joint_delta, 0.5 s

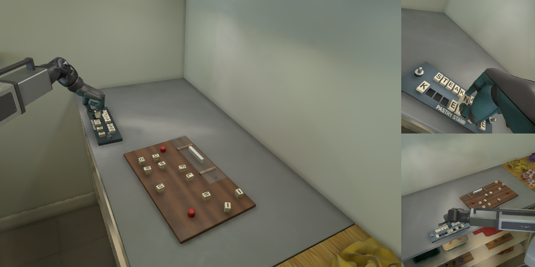R joints -38 88 131 -33 -71 64, 638 351 72, 0 -2 -100, 94 -34 0, 2, tips 15 32 122, 15 65 122, 7 32 70, -8 28 65, -17 31 56. Torso joints 631. Base. Camera 216 -673 654, 60 59 -54, 72 -69 6

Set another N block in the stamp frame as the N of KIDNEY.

R486484515503532494498t502514495i502487497m500500500r500500499l500500501
